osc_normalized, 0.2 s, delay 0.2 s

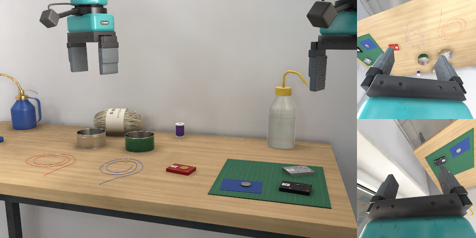R 698 -276 224, 0 0 -100, 0 100 0, 94. L 600 205 236, 1 0 -100, 4 100 0, 94. Camera 134 -427 289, 74 64 -21, 65 -76 -1

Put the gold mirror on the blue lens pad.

[0.000, 0.001, 0.000, 0.000, 0.000, 0.000, -1.00, 0.170, -0.152, -0.129, -0.015, -0.046, -0.088, 0.08]
